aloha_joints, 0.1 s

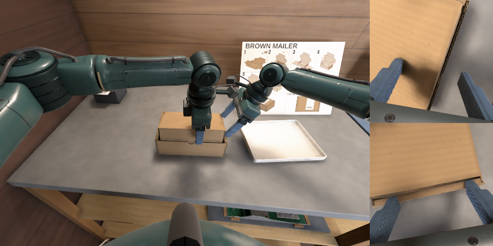R joints 83 43 -89 85 106 -67 -50, 526 -146 85, 3 47 -88, 100 -5 0, 88. L joints 94 7 -94 86 87 -84 -12, 466 -42 115, 13 -1 -99, -99 1 -13, 75. Torso joints 402. Base. Head 0 43. Camera 110 0 475, 73 0 -68, 0 -100 0
[1.642, 0.130, -1.648, 1.493, 1.527, -1.470, -0.211, 0.68, 1.451, 0.759, -1.547, 1.491, 1.853, -1.174, -0.867, 0.80, 0.402, 0.000, 0.000, 0.000, 0.000, 0.752]

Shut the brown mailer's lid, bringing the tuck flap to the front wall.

[1.618, 0.114, -1.620, 1.412, 1.620, -1.523, -0.289, 0.70, 1.439, 0.754, -1.562, 1.500, 1.823, -1.145, -0.850, 0.80, 0.401, 0.000, 0.000, 0.000, 0.001, 0.751]
